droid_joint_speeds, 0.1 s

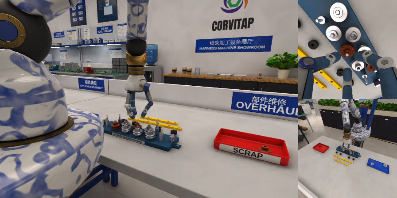R joints 33 37 42 123 -43 36 -76, 439 12 906, 0 0 -100, -43 90 0, 31, tips 0 -23 147, 20 12 147, -20 12 146. Torso joints 590. Base. Camera -94 -361 1111, 84 50 -22, 52 -86 0

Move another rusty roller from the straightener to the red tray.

[0.00, 0.00, 0.00, 0.00, 0.01, 0.00, -0.01, 0.78, 0.000, 0.000, 0.000, 0.000, 0.000, 0.000, 0.000, 0.000, 0.000, 0.000, 0.000, 0.000, 0.00]
